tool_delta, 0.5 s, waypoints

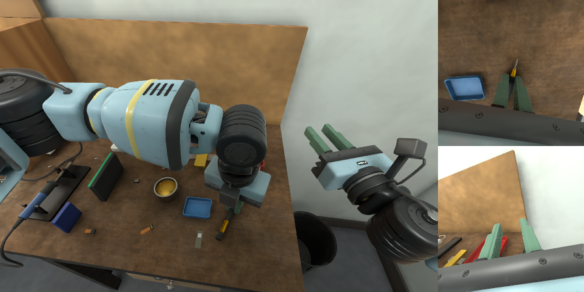R 212 265 306, -22 -1 98, 98 1 22, 32. L 32 393 205, -1 100 0, 90 1 -43, 10. Base. Head 8 45. Camera 410, 0 71 71, 100 0 0

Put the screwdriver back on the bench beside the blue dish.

L500500507500500500517
